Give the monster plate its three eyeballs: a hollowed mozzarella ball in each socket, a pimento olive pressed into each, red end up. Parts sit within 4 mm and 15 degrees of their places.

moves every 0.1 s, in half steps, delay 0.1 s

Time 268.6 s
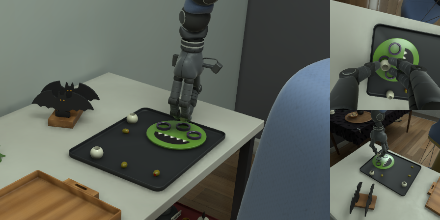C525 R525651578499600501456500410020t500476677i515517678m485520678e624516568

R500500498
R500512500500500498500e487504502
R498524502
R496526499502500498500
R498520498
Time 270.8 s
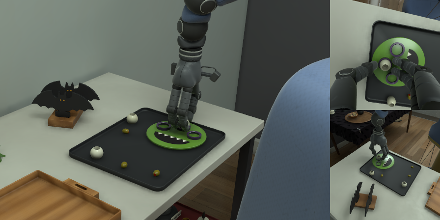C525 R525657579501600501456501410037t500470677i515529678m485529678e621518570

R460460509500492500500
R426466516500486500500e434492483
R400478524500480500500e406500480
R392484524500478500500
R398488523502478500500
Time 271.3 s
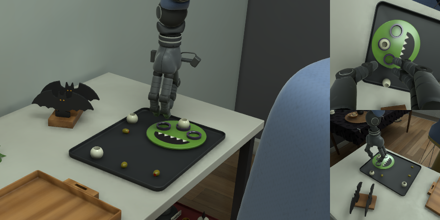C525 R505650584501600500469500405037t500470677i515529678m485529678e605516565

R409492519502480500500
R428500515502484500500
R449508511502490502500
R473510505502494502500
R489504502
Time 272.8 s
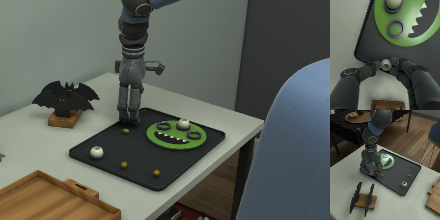C525 R488659587503600508481508402020t500479677i515521678m485522678e584522561

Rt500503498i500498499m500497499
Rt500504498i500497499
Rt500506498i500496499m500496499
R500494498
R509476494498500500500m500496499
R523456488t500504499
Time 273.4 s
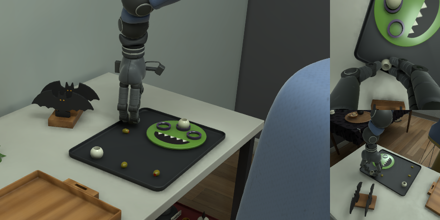C525 R488659587503600508481508402018t500480677i515521678m485521678e584522560

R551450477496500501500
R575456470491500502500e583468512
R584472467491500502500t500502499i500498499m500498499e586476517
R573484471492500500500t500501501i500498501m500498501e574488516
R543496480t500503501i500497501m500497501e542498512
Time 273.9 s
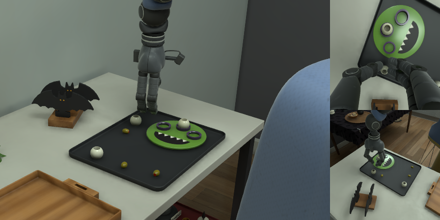C525 R502649582501600503481504402011t500484676i515517677m485517677e601514562

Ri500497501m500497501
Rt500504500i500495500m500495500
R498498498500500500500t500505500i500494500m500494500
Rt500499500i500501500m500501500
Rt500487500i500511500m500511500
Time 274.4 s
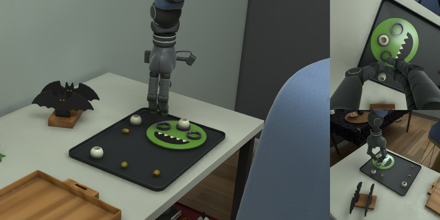C525 R508649580501600501481501402001t500488676i515512678m485512678e606513563

R498496498t500480500i500518500m500518500
R498496498t500484500
hold
hold
hold
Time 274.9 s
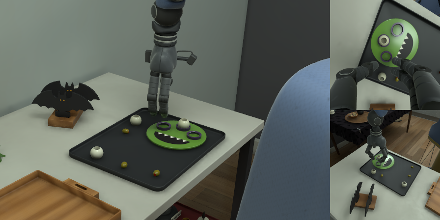C525 R508649580501600501481501402035t500470677i515528678m485528678e607513563

R496486497
R492474500
R470476508
R442494517
R429510521500500500500
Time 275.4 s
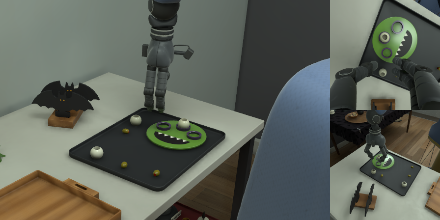C525 R504645581500600501481501402037t500470677i515529678m485529678e605512562

R435518520
R455518514
R474518507e471518501
R488512500
hold
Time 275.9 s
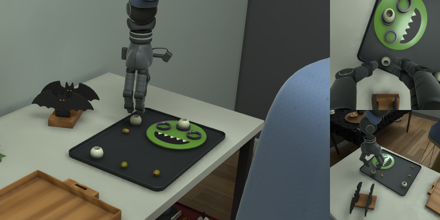C525 R491651585501600501481501402037t500470677i515529678m485529678e591518561

R498500498
hold
hold
R500496498
hold
hold
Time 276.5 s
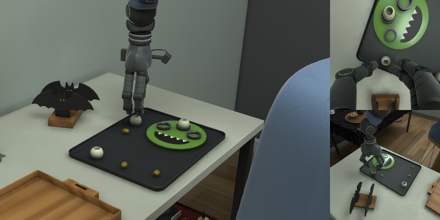C525 R491651585500600501481501402037t500470677i515529678m485529678e591518561

R498496498
hold
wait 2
R498520498t500505500i500494500m500494500
R498540498
R498544498t500505500i500494500m500494500
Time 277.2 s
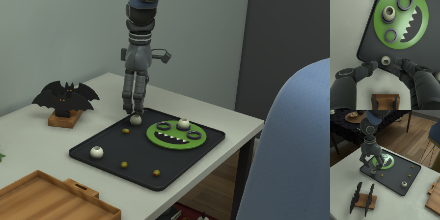C525 R491652585500600501481501402036t500470677i515528678m485528678e591519562

R498532498t500505500i500494500m500494500
R500518498t500505500i500494500m500494500
Rt500505500i500494500m500494500
Rt500501500i500499499m500498499
Rt500503499i500497499m500497499
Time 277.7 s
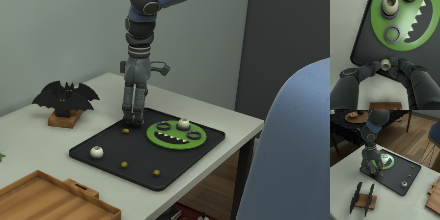C525 R491660585500600501481501402020t500477677i515520679m485520679e590524564

Rt500504498i500497498m500497498
R498498498t500505498i500496499m500496499
hold
hold
R499498496
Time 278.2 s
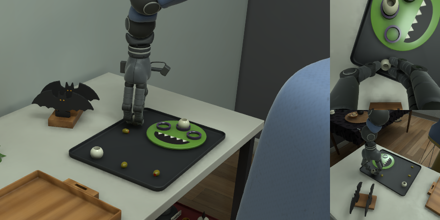C525 R491660585500600501481501402019t500478676i515519678m485520678e590524564

hold
hold
R498498498
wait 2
R505478495
R518458491e522476494
R544448484e546462495
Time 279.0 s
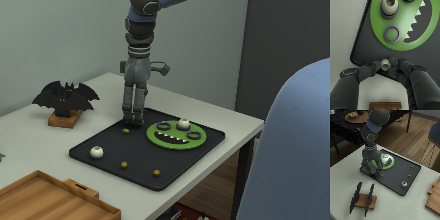C525 R492657585500600501481501402019t500478676i515519678m485520678e592521563

R566456474498500500500e563464500
R572468473
R566484476
R548500481
R529512487
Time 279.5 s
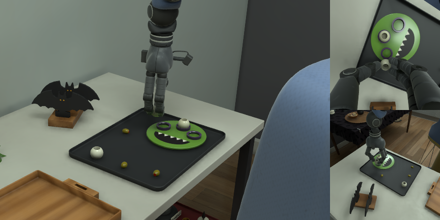C525 R506649580500600501481501402019t500478676i515519678m485520678e606514564

R512510492
R503502496
hold
hold
R500512498
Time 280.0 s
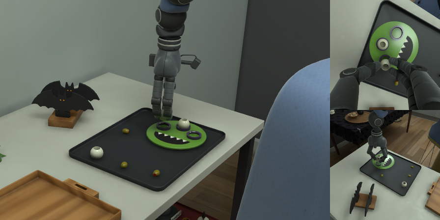C525 R510651579500600500481500402019t500478676i515519678m485520678e609514565

R500526498502500500500
R498530498
R498518498
R499508496
R501504496
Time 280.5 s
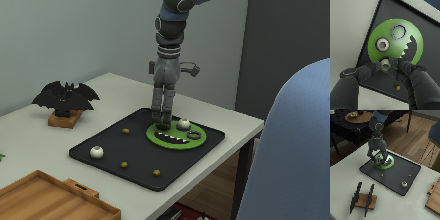C525 R511657579500600501481501402019t500478676i515519678m485520678e608518567

hold
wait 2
Rt500502499i500499499m500498499
R498498498t500501500i500499500m500499500
Rt500498500i500502500m500502500
Rt500497500i500503500m500503500
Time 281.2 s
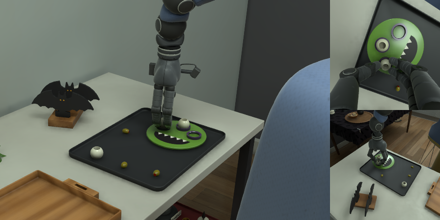C525 R511657579500600501481501402020t500478676i515519678m485520678e608518567

Rt500496500i500504500m500504500
Rt500493500i500509500m500509500
Rt500495500m500507500
hold
Ri500502500
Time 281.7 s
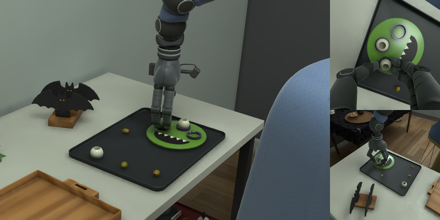C525 R511658579500600501481501402034t500471677i515527678m485528679e608518567

hold
R495486495500496500500e491490492
R490466488500490498500e491476482
R473456468500476498500e476472475
R448464443500454500500e451474466
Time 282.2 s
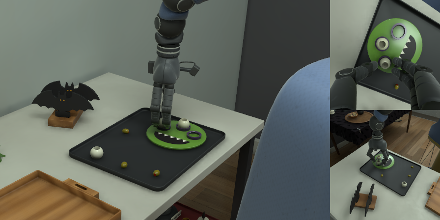C525 R509653577501600501486501401037t500470676i515529678m485529679e606514563

R427478425500436500500
R421484422500432498500
R421488422500432500500
R424492420500432500500e422484450
R426494421500432500500e421484446
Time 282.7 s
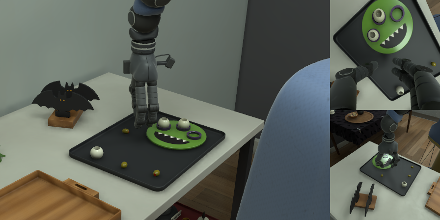C525 R491649559501600501541501409037t500470676i515529678m485529679e587508551

R422494418500430500500e419488442
R425500423498434500500e427494447
R435504433498442502500e436500453
R449506447500454502500
R464510463500468502500
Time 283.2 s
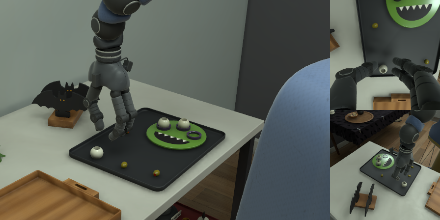C525 R474649541501600501582499443037t500470676i515529678m485529679e571505539

R478510477500482502500
R492506490500492502500
hold
R502496498500500500500
hold
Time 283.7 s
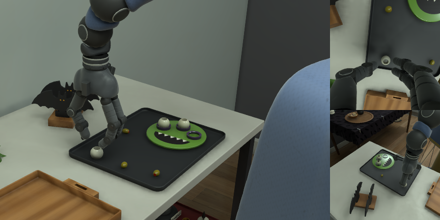C525 R468651536500600501590500457037t500470676i515529678m485529679e565506535

hold
R500520498t500505500i500494500m500494500
R500540500500502500500e488542530
R498546500t500505500m500494500e492554543
R498534500t500505500i500494500m500494500e494542533
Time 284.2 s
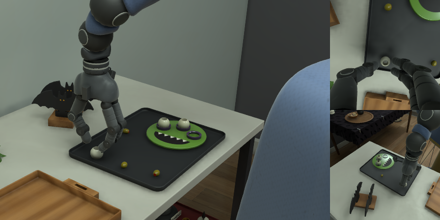C525 R468655536501600501590500456030t500473676i515525678m485526679e564509537

R500516498t500505500i500494500m500494500
Rt500505500i500494500m500494500
R501498496t500501500i500499499m500498499
Rt500504498i500497498m500497498
hold
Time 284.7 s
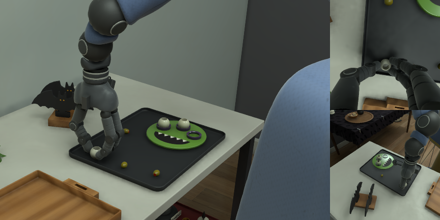C525 R468660536501600501590500456020t500477677i515520679m485520679e564514541

Rt500505498i500496499m500496499
hold
hold
R511480504500498502500
R528464512500494502500
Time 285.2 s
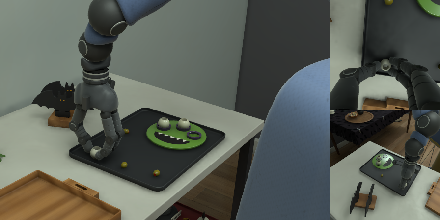C525 R468660536501600501590500456019t500478676i515520678m485519678e565513542

R556460527500486500500
R578470537500480500500
R589478544500478500500e575466521
R593482544500478500500e576466517
R594484542500478498500e575470514
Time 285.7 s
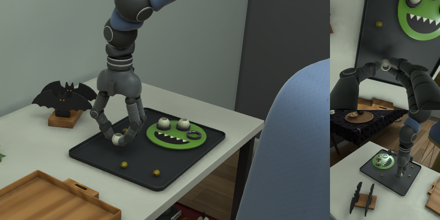C525 R483653544499600501595501468019t500478676i515520678m485519678e579505545

R592486540498478498500e577480521
R592490542500476498500e586502541
R591490544500476500500e597520557
R589494544500478500500e597526555
R587494543500478498500e593526548
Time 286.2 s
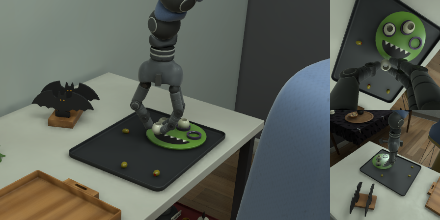C525 R510650557499600500600501490019t500478676i515520678m485519678e608503556

R582500538500480498500e584530542
R569502532500484498500e569524532
R550506524500488498500e552528528
R533508517500490498500e539536532
R517508507e520530524
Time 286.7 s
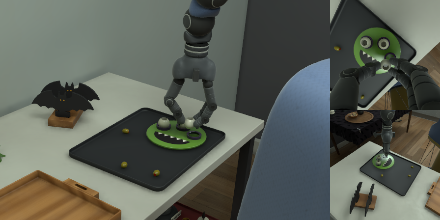C525 R528650566499600500600501505019t500478676i515520678m485519678e624508563

Re504514511
hold
hold
R503512496502500498500
R505526497
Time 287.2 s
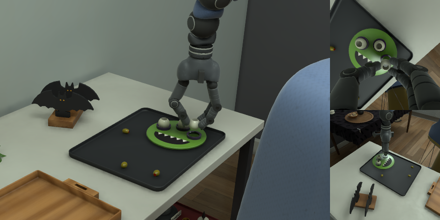C525 R530652567500600500600500507019t500478676i515520678m485519678e627511566

R505528497502502498500
R500518498
R498508498
R498504498
hold
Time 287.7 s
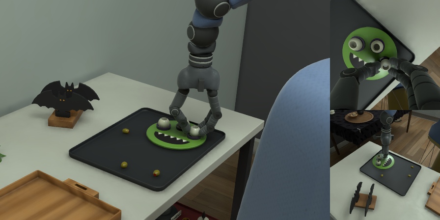C525 R531657567501600501600499506019t500478676i515520678m485519678e625514567

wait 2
Rt500503499i500498499m500497499
Rt500501500i500499500m500499500
Rt500499500i500501500m500501500
Rt500498500i500502500m500502500
Rt500497500i500504500m500504500
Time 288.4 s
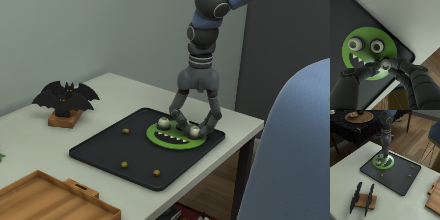C525 R531658567501600501600499506020t500477677i515520678m485520678e625514568

Rt500496500i500504500m500504500
Rt500498500i500504500m500505500
Rt500499500
R498494498
R494474497500504500500
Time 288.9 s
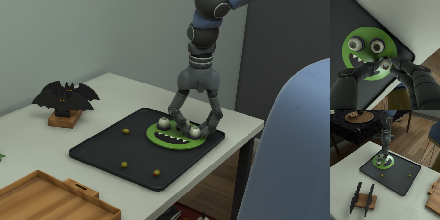C525 R531658567501600501600499506029t500473677i515525678m485525678e625514568

R486454499500514502500t500499500
R463452503500542502500
R438466506498568500500e457510500
R419482507498582498500e436520504
R415490506500586500500e433528508
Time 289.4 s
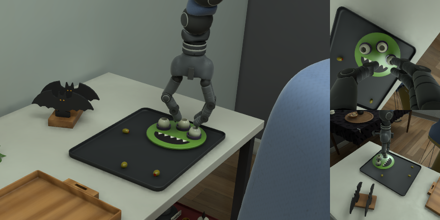C525 R524649568500600501598500479031t500473677i515526678m485526678e622513566

R420494505502586500500
R420500503502584500500
R418506501502584500500
R416512500502584500500
R422518501502578502500e434548506
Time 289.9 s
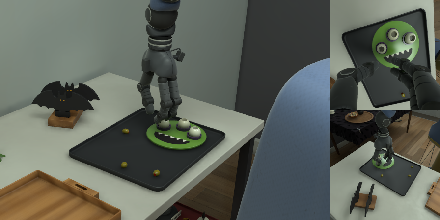C525 R500649569501600500549500413031t500473677i515526678m485526678e601524569

R435524502502564502500
R455526500500544500500
R476526499500526500500
R488516498502512502500
hold
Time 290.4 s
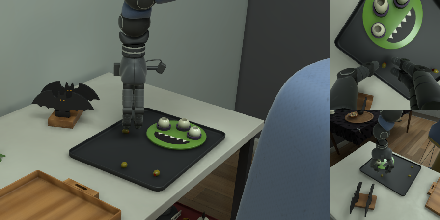C525 R488656570501600500507500400031t500473677i515526678m485526678e591533570

hold
hold
Rt500504500i500496500m500495500
R498502498t500505500i500495500m500494500
R498508498500498498500t500505500i500495500m500494500
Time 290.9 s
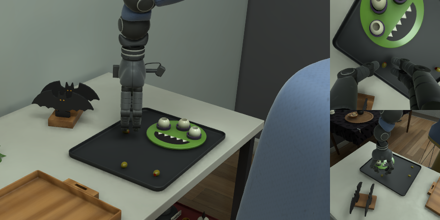C525 R487657570500600501507501400025t500475677i515523678m485523678e591533570

R501510496t500505500i500495500m500495500
R501510496500498500500t500502499i500498499m500498499
R500508498t500504499i500497499m500496499
R500508498t500501500i500499500m500498500
R498508498t500503499i500497499m500497499
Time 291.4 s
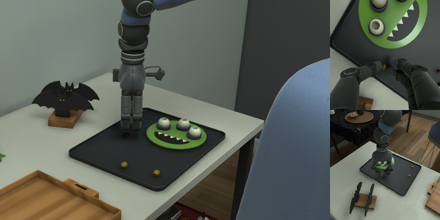C525 R488659570500600501508501400015t500481676i515518677m485517678e591535570

R498508498
R498506498t500501500i500499500m500499500
R500504498t500502500i500499500m500498500
R500502498t500501500
Rt500498501i500501501m500501501
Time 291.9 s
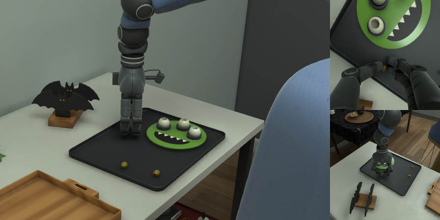C525 R488661570500600501508501400011t500483676i515517677m485515677e590536571

R498500498t500498501m500503501
R499502496
hold
R498498498
hold
hold
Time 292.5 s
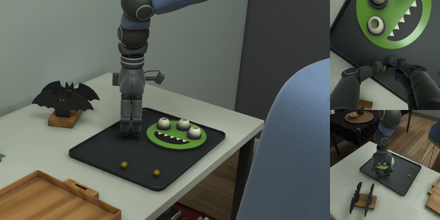C525 R487662570500600501508501400014t500481676i515517678m485517678e590536571

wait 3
R501498496
Rm500501500
hold
Rt500500501
hold
hold
Rt500505500i500496500m500496500
R500500498t500506500i500495500m500495500
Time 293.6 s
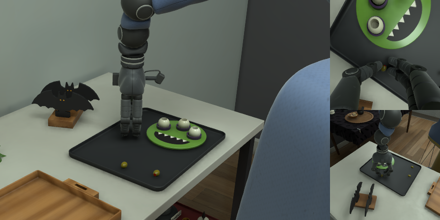C525 R487662570500600501508501400013t500482677i515517678m485517678e590536571

Rt500507499i500495500m500495500
Rt500507499i500495500m500495500
Rt500502499i500495500m500499500
Ri500495500
Rt500503499i500499500m500497499
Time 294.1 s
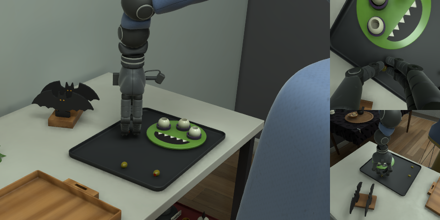C525 R488662570500600501508501400003t500486677i515510678m485514679e590536571

Rt500506498i500499499m500495498
hold
hold
R503472496500514498500
R507448495500530500500
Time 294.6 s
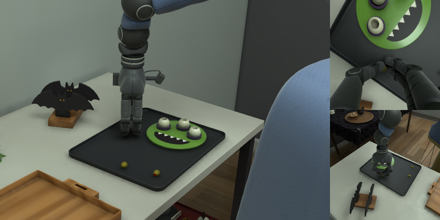C525 R488661570501600501507501400001t500488677i515508677m485514679e590536571

R515440497500554508500
R525452497503572517500t500503499e576506529
R531466498503576527500e605518538
R533476498503570537500e624530542
R533484498502562543500m500494498e634544544
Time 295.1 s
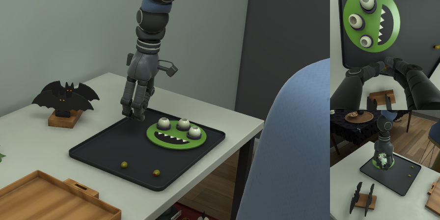C525 R494649570484598507449498414001t500488677i515508677m485514679e613537578

R531488498499556547500e635552540
R529492499495554550500e632562533
R527496499491554549500
R524498501484556550500
R520498500480554551500
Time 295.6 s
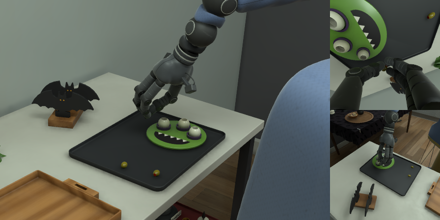C525 R500648570453586518422470445001t500488677i515508677m485514679e639547584

R520498500474554552500e610590513
R518498501468552551500e604594508
R516498501462550552500e604600501
R516500503457550553500e598606496
R518500503455546555500e602614489
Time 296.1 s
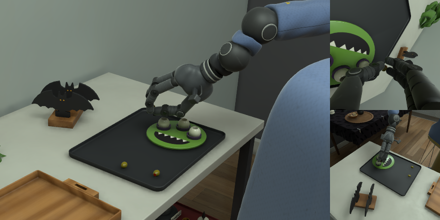C525 R504647571429565527432427498001t500488677i515508677m485514679e664569587

R518498503451544554500e597614480
R517500505447540555500e596618478
R515502507444536557500e590624468
R517502507446530557500e587622462
R519504508446526557500e575618457
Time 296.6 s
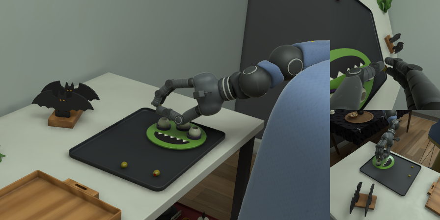C525 R509647573415541532481418554001t500488677i515508677m485514679e686596583

R517506507451520554500
R517508507460514549500
R513512507472510539500
R509516504482506529500
R502510500491502517500
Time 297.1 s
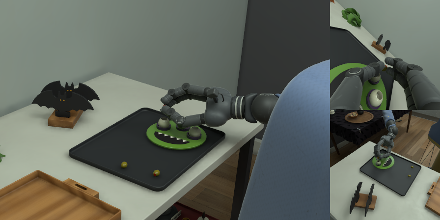C525 R513649575408517535521445581001t500488677i515508677m485514679e701623573

R498504498498500508500
R496498497
Rt500503499m500495498
R498498498
R497508495
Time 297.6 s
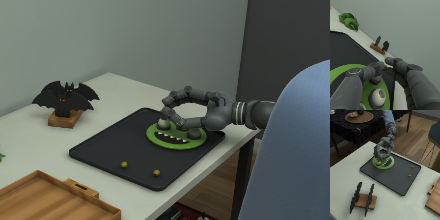C525 R513650575407514535523447581001t500488677i515508677m485514679e701626572

R495520495500498498500
R495524495e498504500
R496520497
R498514498
R500510498
